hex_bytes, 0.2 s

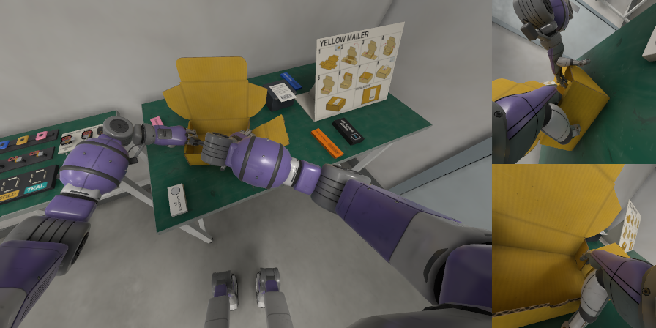R -40 508 355, -5 99 11, 51 -7 85, 96, tips 15 -36 106, 21 130 108, 4 131 108, -13 132 104. L -217 501 395, 20 86 47, -97 23 1, 4, tips 16 -42 121, 21 -61 124, 5 -62 125, -13 -65 121. Base. Head -4 59. Camera 1316, 0 86 52, 100 0 0

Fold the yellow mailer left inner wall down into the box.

8037F180583E8057F80008088028118008008008008008008008008007997E784582864D8A4FFF8027DB7DD8078107F57FA80F7F57FF8117F6800800800800800
